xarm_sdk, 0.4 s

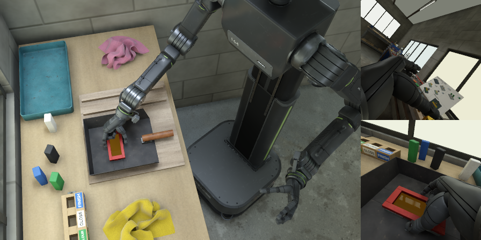R 550 -195 36, 21 41 -89, 89 -46 0, 43, tips 13 1 104, 12 77 105, 5 36 63, -8 34 55, -18 33 50. L 354 363 242, 94 -35 1, -33 -91 -26, 81, tips 13 10 103, 18 -89 104, 3 -89 105, -11 -90 102, -24 -88 86. Base. Camera 811 451 1344, -34 -37 -86, -77 64 2
right.set_servo_cartesian([550.2, -195.0, 35.8, -180.0, -27.4, 62.7])
right.set_gripper_position(458)
right.move_thumb(12.6, 0.8, 104.4)
right.move_index(12.5, 77.2, 105.5)
right.move_middle(5.3, 36.4, 62.5)
right.move_ring(-8.0, 33.7, 55.1)
right.move_little(-18.1, 32.9, 50.2)
left.set_servo_cartesian([353.7, 363.1, 242.1, -88.5, -74.7, -111.7])
left.set_gripper_position(850)
left.move_thumb(12.6, 10.3, 103.3)
left.move_index(17.8, -89.0, 104.3)
left.move_middle(3.3, -89.5, 105.3)
left.move_ring(-10.6, -90.1, 102.1)
left.move_little(-23.6, -87.9, 85.7)
base.move(0.0, 0.0, 0.0)

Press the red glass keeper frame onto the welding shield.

right.set_servo_cartesian([551.0, -194.7, 30.3, -179.9, -27.8, 62.7])
right.set_gripper_position(426)
right.move_thumb(12.5, 4.1, 104.5)
right.move_index(12.4, 74.2, 105.4)
right.move_middle(5.3, 37.3, 62.6)
right.move_ring(-8.0, 33.7, 55.0)
right.move_little(-17.5, 32.9, 50.1)
left.set_servo_cartesian([353.8, 363.4, 241.8, -88.3, -74.7, -111.9])
base.move(-0.1, 0.0, 0.0)
